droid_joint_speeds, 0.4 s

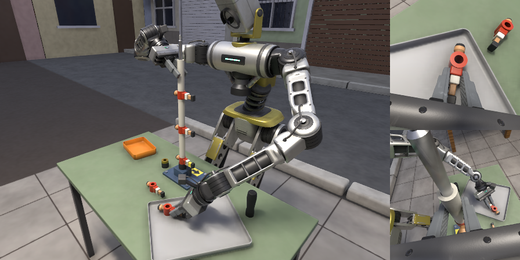R joints 89 55 -70 121 -58 57 -25, 358 -38 1062, -1 81 -58, 100 0 -1, 24. L joints 55 36 -91 68 -63 26 -64, 524 113 645, 30 -64 -71, -90 -43 1, 19. Torso joints 337. Base. Camera 913 600 1224, -64 -65 -41, -71 70 1

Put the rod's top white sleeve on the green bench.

[0.26, -0.12, 0.16, -0.19, 0.18, 0.24, 0.16, 0.84, 0.00, 0.00, 0.00, 0.00, 0.00, 0.00, 0.00, 0.54, 0.000, 0.000, 0.000, 0.000]
